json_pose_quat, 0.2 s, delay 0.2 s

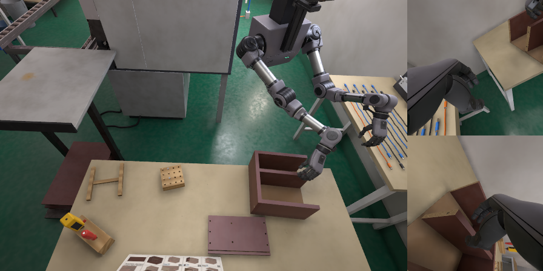R 698 -213 942, -24 -44 -87, 88 -48 0, 42, tips 15 18 124, 23 75 126, 5 75 125, -13 76 122, -34 76 109. L 675 203 978, -6 -14 -99, -92 39 0, 36, tips 15 -21 124, 23 -72 125, 5 -72 125, -13 -73 121, -34 -74 109. Base. Camera 936 -885 1855, -55 26 -79, 39 92 3
{"right": {"position": [0.698, -0.213, 0.942], "rotation": [0.131, 0.832, 0.492, -0.223], "gripper": 0.042, "thumb": [0.015, 0.018, 0.124], "index": [0.023, 0.075, 0.126], "middle": [0.005, 0.075, 0.125], "ring": [-0.013, 0.076, 0.122], "little": [-0.034, 0.076, 0.109]}, "left": {"position": [0.675, 0.203, 0.978], "rotation": [0.064, 0.549, -0.832, 0.043], "gripper": 0.036, "thumb": [0.015, -0.021, 0.124], "index": [0.023, -0.072, 0.125], "middle": [0.005, -0.072, 0.125], "ring": [-0.013, -0.073, 0.121], "little": [-0.034, -0.074, 0.109]}, "base": [0.000, 0.000, 0.000]}

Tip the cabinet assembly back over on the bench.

{"right": {"position": [0.690, -0.230, 0.911], "rotation": [0.132, 0.830, 0.495, -0.222], "middle": [0.005, 0.074, 0.125], "ring": [-0.014, 0.075, 0.122]}, "left": {"gripper": 0.037, "index": [0.023, -0.073, 0.125], "ring": [-0.013, -0.073, 0.122]}}
